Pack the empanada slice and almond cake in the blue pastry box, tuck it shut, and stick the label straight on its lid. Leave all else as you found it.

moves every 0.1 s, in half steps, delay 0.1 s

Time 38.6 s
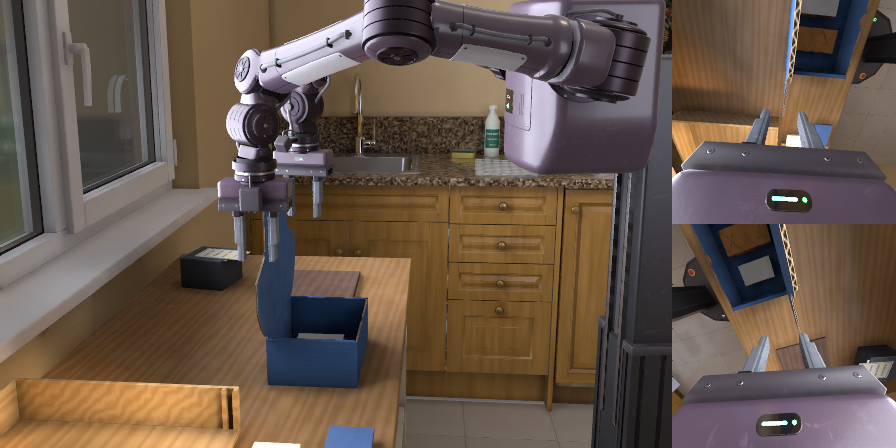C513 R483590645500600500404500527043e534494692 L468591565500600500599500488039e523498519

R479500506500480500500
R490498502500490502500
hold
hold
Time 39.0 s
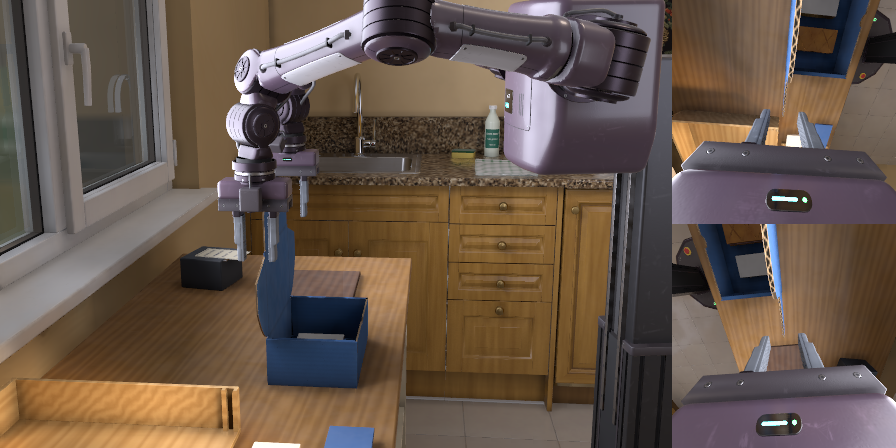C513 R477591647500600500401500512040e532494690 L468591565500600500599500488039e523498518

R504498499500500500500
hold
hold
hold
hold
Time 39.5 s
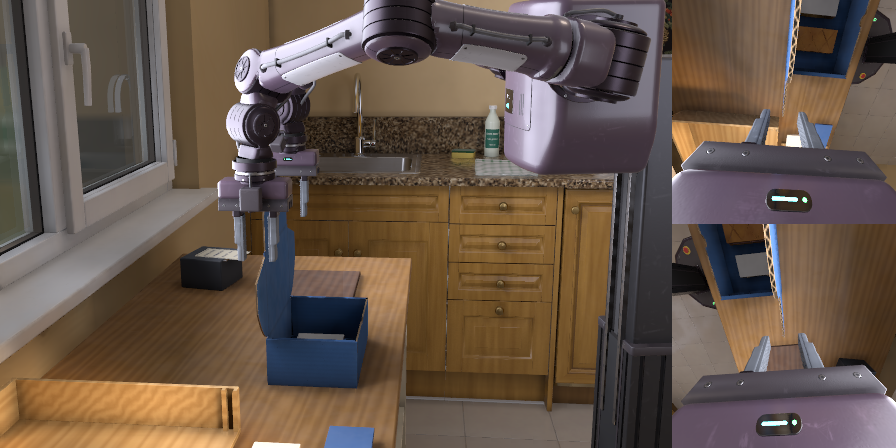C513 R477590647500600500401500512040e532494690 L468590565500600500599500488039e523498518

R505498495e493494487
L505498497
hold
R504498497
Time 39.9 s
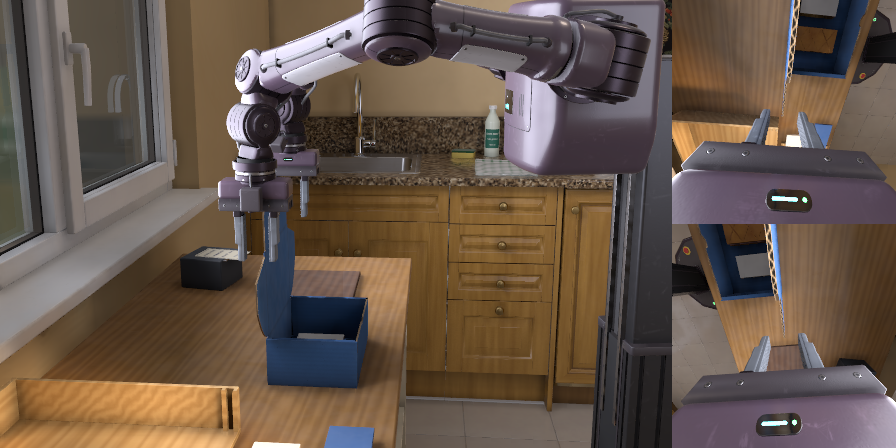C513 R478590646500600500401500512040e532493689 L468590565500600500599500488039e523499518

hold
hold
R504514499500500500496 L504514497500500500497
R504530499500500500487 L504530497
R502542498 L502544498
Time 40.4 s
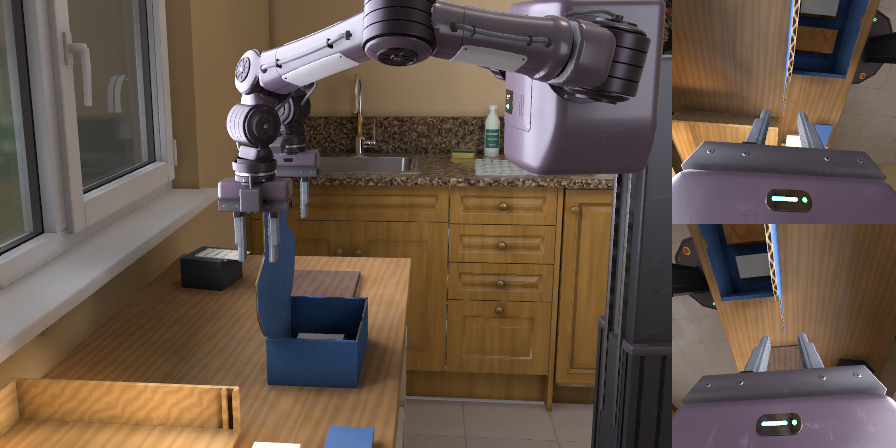C513 R478592646500600500401500512040e532494689 L468592565500600500599500488039e523499518

R502548498500500500482 L502548498
R502544500 L504544497500500502486
R504532499 L504532499
R504516497 L506516499
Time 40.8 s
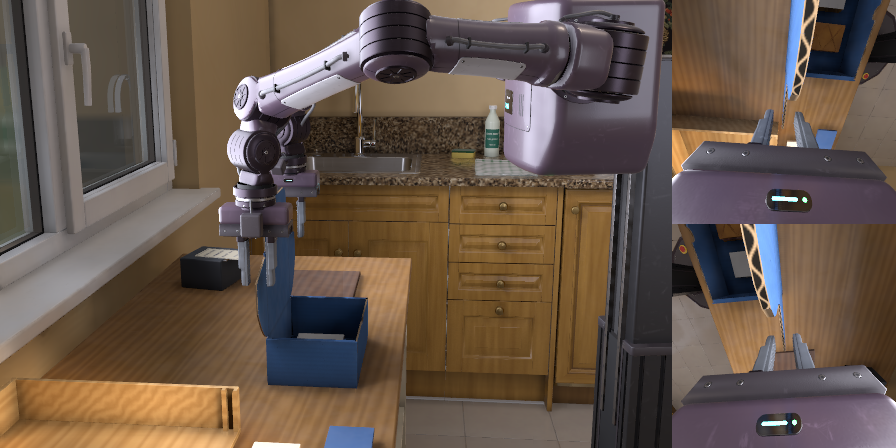C513 R478602646501600500401501512022e530499688 L468602565500600500599500488023e522505519

hold
L504500497
R504496499500500502478 L502500498500500500478
hold
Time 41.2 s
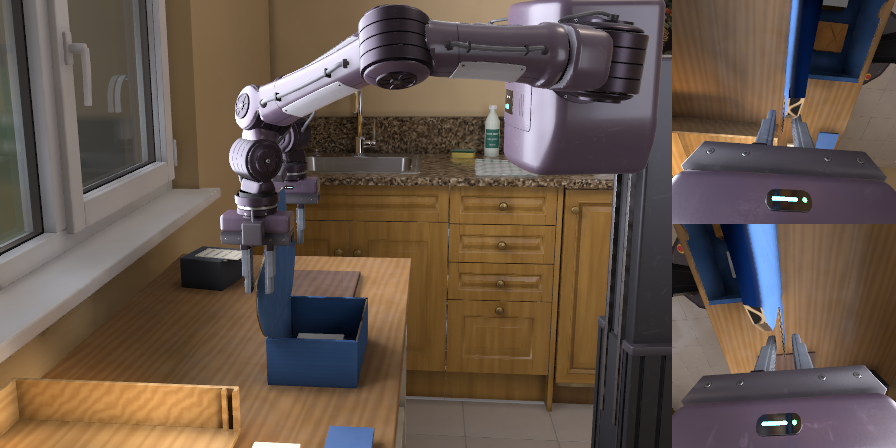C513 R478604646500600500401500512022e529500688 L468604565499600500599501488022e521506519

R502498498500500500500
hold
L504498497
hold
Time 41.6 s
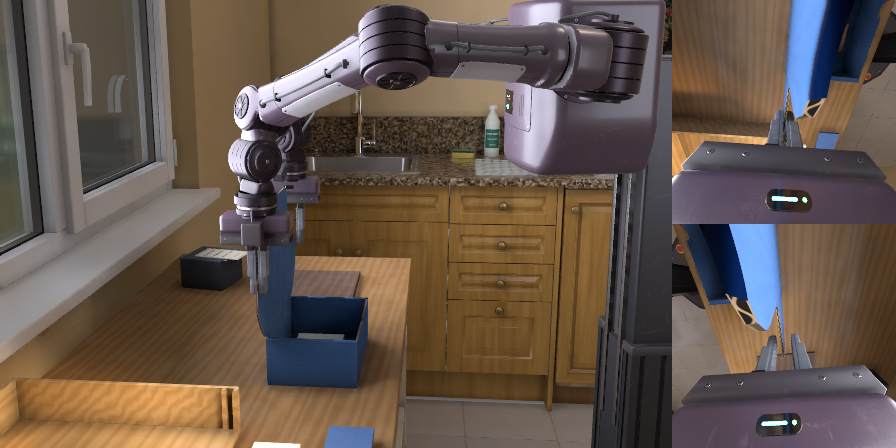C513 R478604646500600500401500512012e529500688 L468604565500600500599500488002e521506520

hold
hold
R508498498500510500500 L508498498500490500500
R512498498500522500500 L514498499500478500500
